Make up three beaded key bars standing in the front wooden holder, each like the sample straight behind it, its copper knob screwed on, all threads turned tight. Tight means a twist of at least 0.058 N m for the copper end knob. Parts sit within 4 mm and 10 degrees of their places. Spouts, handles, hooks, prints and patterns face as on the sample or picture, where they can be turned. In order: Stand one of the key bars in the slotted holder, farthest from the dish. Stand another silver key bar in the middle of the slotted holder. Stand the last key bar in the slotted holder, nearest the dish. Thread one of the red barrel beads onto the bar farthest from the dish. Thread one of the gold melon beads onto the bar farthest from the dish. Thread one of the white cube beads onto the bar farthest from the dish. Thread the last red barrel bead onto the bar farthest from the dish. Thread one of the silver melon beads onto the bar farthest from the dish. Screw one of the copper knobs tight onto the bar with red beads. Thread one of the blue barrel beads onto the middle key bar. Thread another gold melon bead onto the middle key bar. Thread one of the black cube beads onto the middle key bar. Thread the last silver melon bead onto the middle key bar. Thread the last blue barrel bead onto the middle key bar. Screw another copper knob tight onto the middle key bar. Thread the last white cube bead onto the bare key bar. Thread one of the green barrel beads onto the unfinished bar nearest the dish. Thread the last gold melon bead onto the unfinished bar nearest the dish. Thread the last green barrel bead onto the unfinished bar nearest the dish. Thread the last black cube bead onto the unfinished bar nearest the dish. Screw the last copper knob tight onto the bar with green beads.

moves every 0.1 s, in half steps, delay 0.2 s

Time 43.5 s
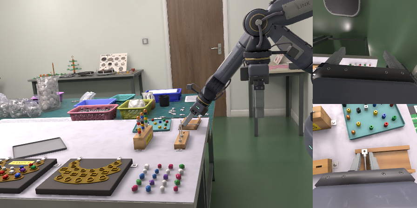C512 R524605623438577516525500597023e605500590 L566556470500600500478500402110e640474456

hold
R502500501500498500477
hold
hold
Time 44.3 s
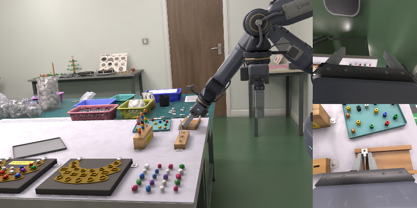C512 R524606623438577516524500597016e604501589 L566556470500600500478500402110e640474456

hold
R503476500e510488503
R502454501e522474504
R502444501e522472486
R503452500504496501500e513482468
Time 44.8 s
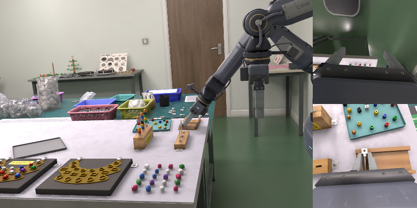C512 R523602623438577516524500597016e605499589 L566556470500600500478500402110e640474456

R501468498529466494500e510488483
R503486500555432485500e510492510
R503494502567418482500
R503494502569414483500
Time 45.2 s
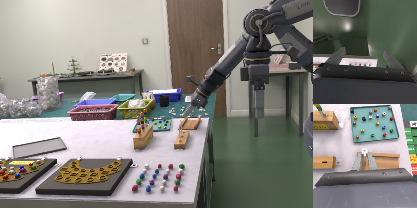C512 R524594623438577516507485599016e609495586 L566556470500600500478500402110e640474456

R503494500567414482500
R502494501567416482500
R500494500570414481500
R502494501569414483500
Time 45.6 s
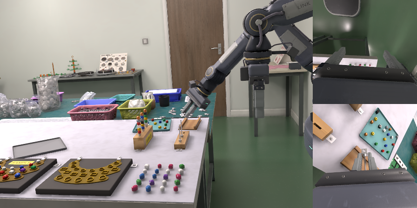C512 R524593623438577516447444563016e611493592 L566556470500600500478500402110e640474456

R503494500567414482500
R504496501567416482500
R503494500570414481500
R502494501572414483500
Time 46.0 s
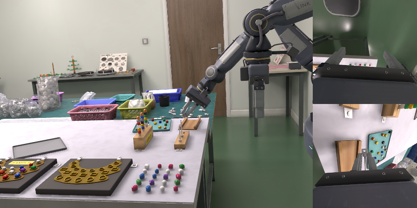C512 R524592623438577515422439488016e613492596 L566556470500600500478500402110e640474456

R502494501572412483500
R502496497564420482500
R501498486543448492500
R497500466520476500500
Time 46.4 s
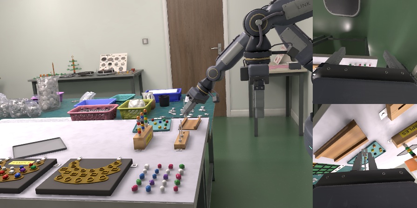C512 R524592623438577516448474419016e614492599 L566556470500600500478500402110e640474456

R492502435513486507500
R488504410515484511500
R487506395518482513500
R487506395518482513500
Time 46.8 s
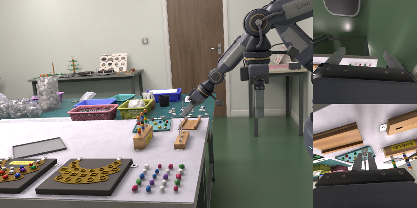C512 R522592614434573516466490406016e614491594 L566556470500600500478500402110e640474456

R489506409513484512500
R493508431510488510500
R497512463506492505500
R499518484503496502500
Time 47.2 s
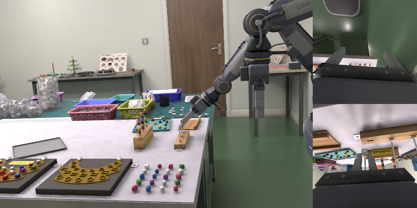C512 R520594593426565515479498402016e611493575 L566556470500600500478500402110e640474456

R501514498
hold
hold
hold
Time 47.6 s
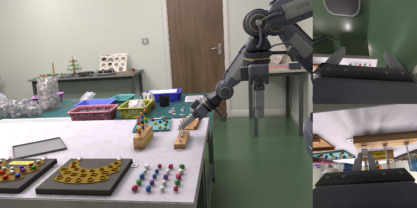C512 R519597589424564514481500402016e609496570 L566556470500600500478500402110e640474456

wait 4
R502500501
R502504501
R502506501
R502508501
R502508501
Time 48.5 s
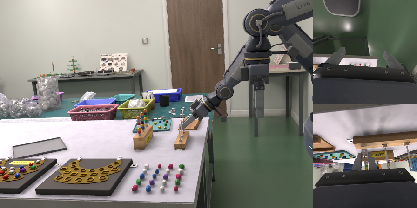C512 R519597589424564514481500402016e608496570 L566556470500600500478500402110e640474456

R502508501
R502506501
hold
hold
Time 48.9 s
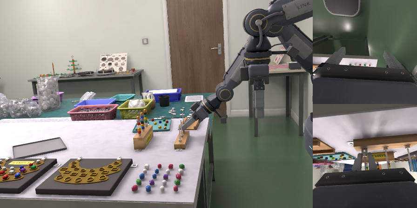C512 R519599589424564514481500402016e607498570 L566556470500600500478500402110e640474456

hold
R502504501
R502506501
R502508501
R502506501
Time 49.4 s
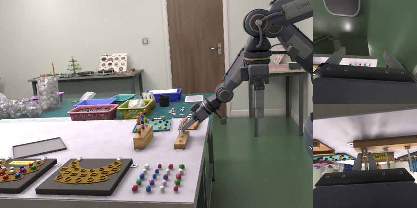C512 R519600589424564514481500402016e607498570 L566556470500600500478500402110e640474456

R503504502
hold
hold
hold
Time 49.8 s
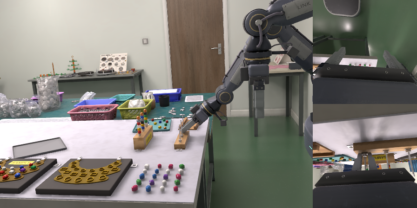C512 R519602589424564514481500402016e606499570 L566556470500600500478500402110e640474456

R502498501500500500510
R502498501500500500507
hold
hold
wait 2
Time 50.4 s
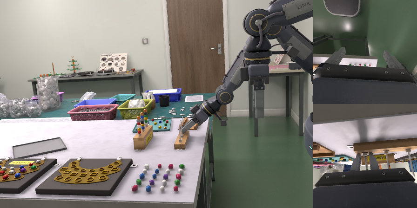C512 R519602590424564514482500402026e606499571 L566556470500600500478500402110e640474456

R508494499
R520486497
R528478498500500497500
R532472501499500492500
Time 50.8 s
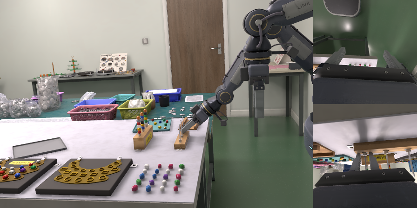C512 R519601589424564514482500402023e606499570 L566556470500600500478500402110e640474456

R529466504497500483500
R526460511496500475500
R527458514493500468500
R527456514493498465500
